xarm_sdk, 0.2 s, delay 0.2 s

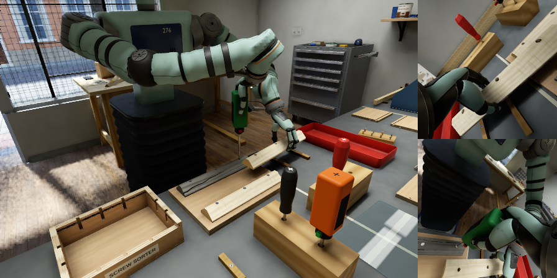R 417 87 1016, -4 -7 -100, -88 47 0, 36, tips 21 16 104, 17 64 105, 3 65 105. L 474 223 872, 0 0 -100, -100 -1 0, 42, tips 13 -11 105, 17 -66 105, 4 -66 105. Base. Camera 933 -387 1251, -75 51 -43, 58 81 -5
right.set_servo_cartesian([417.2, 87.1, 1015.8, 180.0, -4.8, -117.8])
right.set_gripper_position(382)
right.move_thumb(20.7, 15.8, 104.2)
right.move_index(16.8, 64.3, 104.7)
right.move_middle(3.2, 64.8, 104.7)
left.set_servo_cartesian([473.6, 223.0, 871.6, 179.9, 0.0, -89.2])
left.set_gripper_position(442)
left.move_thumb(12.6, -11.4, 104.5)
left.move_index(17.3, -65.9, 105.4)
left.move_middle(3.6, -66.1, 105.4)
base.move(0.0, 0.0, 0.0)

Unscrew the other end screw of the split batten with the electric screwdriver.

right.set_servo_cartesian([416.7, 86.9, 1023.4, 180.0, -4.9, -117.8])
right.set_gripper_position(223)
right.move_thumb(19.3, 39.8, 97.2)
right.move_index(17.0, 46.7, 100.7)
right.move_middle(3.1, 58.4, 102.9)
left.set_servo_cartesian([473.3, 222.9, 872.0, 179.9, 0.0, -89.2])
left.set_gripper_position(286)
left.move_thumb(14.4, -41.4, 96.6)
left.move_index(16.9, -47.0, 101.4)
left.move_middle(3.6, -54.0, 102.3)
base.move(0.0, 0.2, 0.0)
